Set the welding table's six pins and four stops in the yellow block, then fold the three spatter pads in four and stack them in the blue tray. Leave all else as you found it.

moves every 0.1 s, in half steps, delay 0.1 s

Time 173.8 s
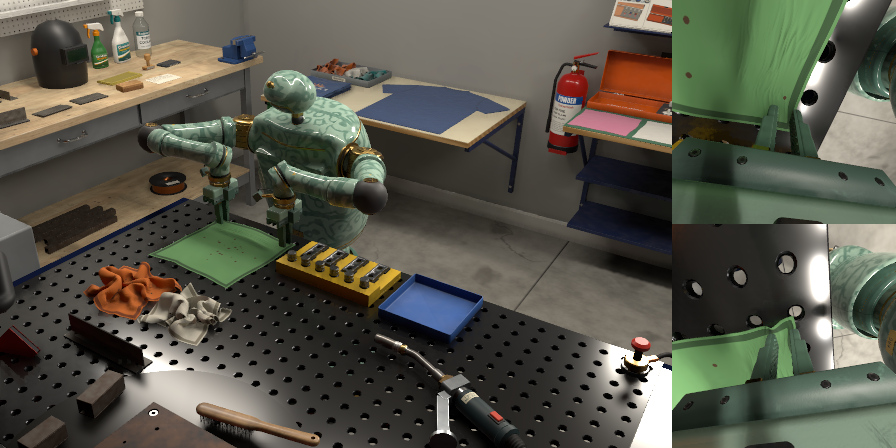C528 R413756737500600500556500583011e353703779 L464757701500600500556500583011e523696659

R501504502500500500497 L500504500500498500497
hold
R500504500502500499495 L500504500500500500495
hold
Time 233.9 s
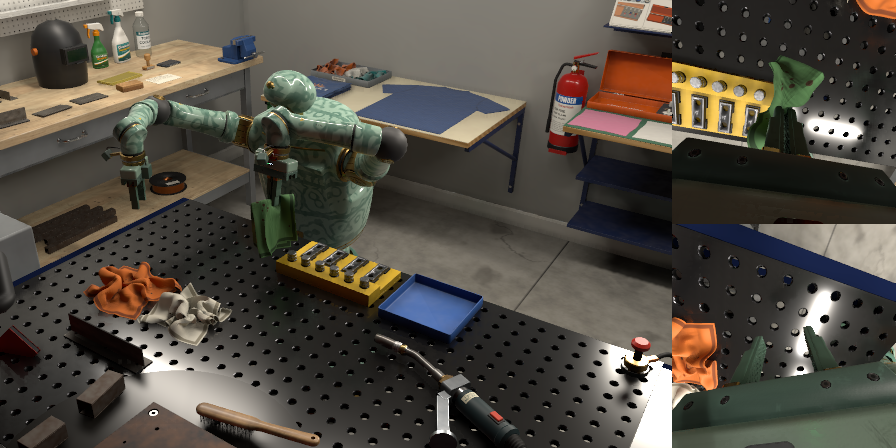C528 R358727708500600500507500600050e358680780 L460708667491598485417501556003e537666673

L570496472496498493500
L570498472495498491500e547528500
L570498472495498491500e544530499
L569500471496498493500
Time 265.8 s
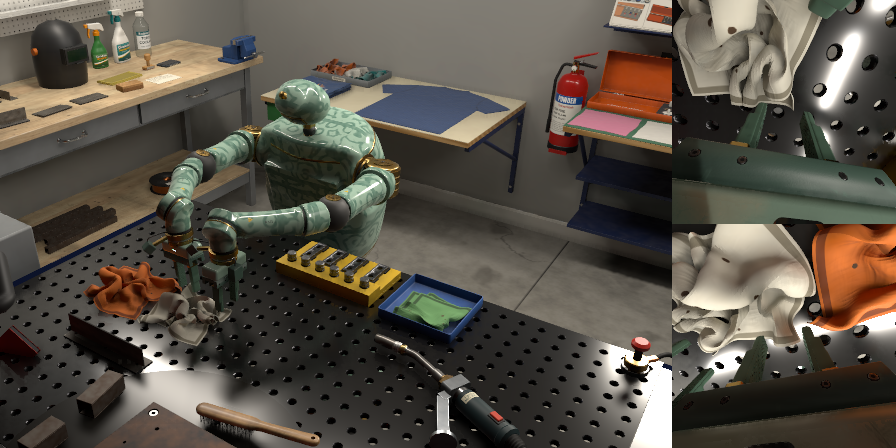C528 R407749630511599491426514566046e404697708 L434750609500600500555500584044e498701643

R501510502 L501524502
R500506500 L501518502498502501500
hold
L500500500500500500500
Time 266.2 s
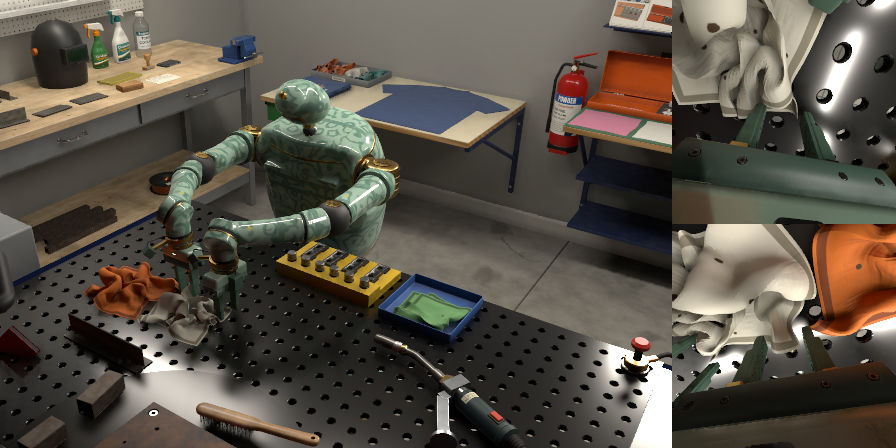C528 R407752630511599491426514566046e404699708 L434756609500600500556500583044e499704642

hold
hold
hold
R501498502
L501500502
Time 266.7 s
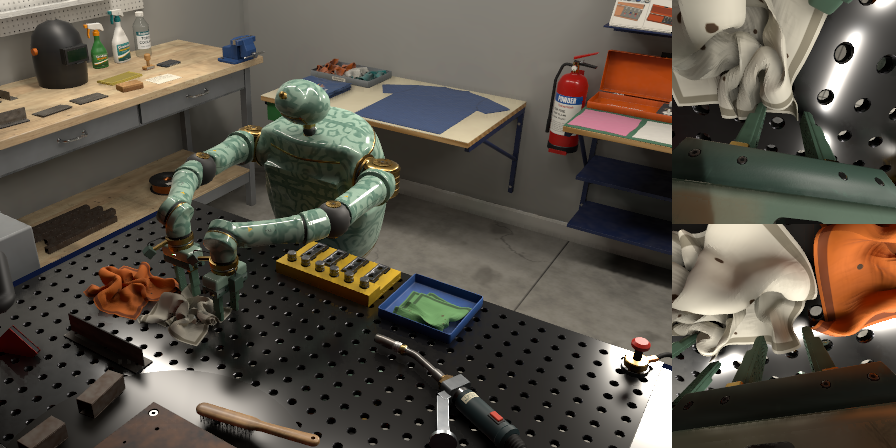C528 R407752630511599491426514566046e404699708 L434756609500600500556500583044e499704642

L501502502
L501504502
L501502502500500500485
hold
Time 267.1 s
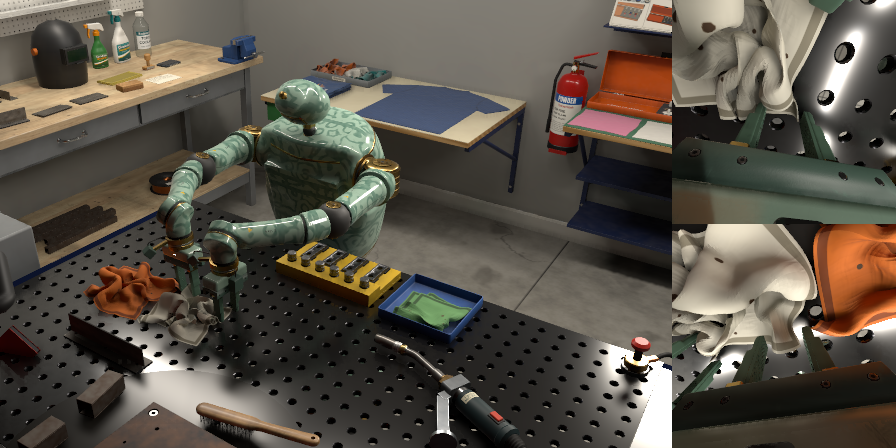C528 R407752630511599491426514566046e404699708 L434757609500600500556500583044e499705642

hold
hold
hold
L501500502
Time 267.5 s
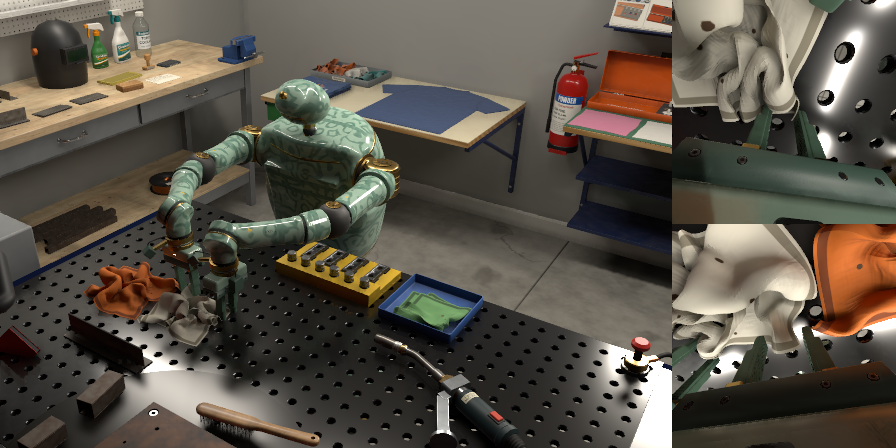C528 R407752630511599491426514566046e404699708 L434757609500600500556500583029e499705642

L501502502500500500490
L500504500500500500490
L500504500500500500494
hold
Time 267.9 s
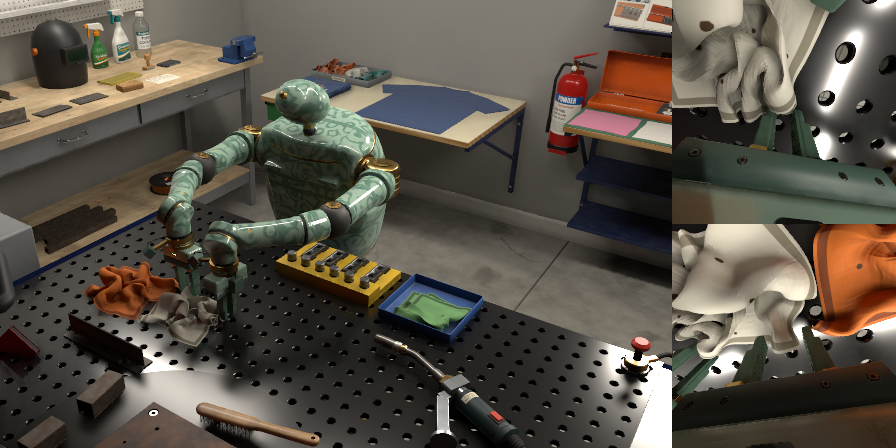C528 R407751630511599491426514566046e404699708 L434757609500600500556500583013e499705642

hold
hold
L501504502500500500493
L501502502500500500493
L501502502500500500495
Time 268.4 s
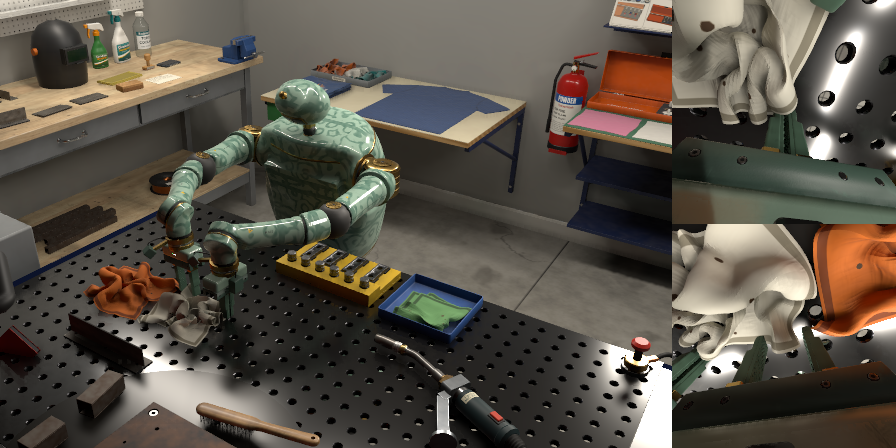C528 R407752630511599491426514566046e404699708 L434757609500600500556500583003e499705642

hold
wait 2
R501500502500500500484
hold
R500498500
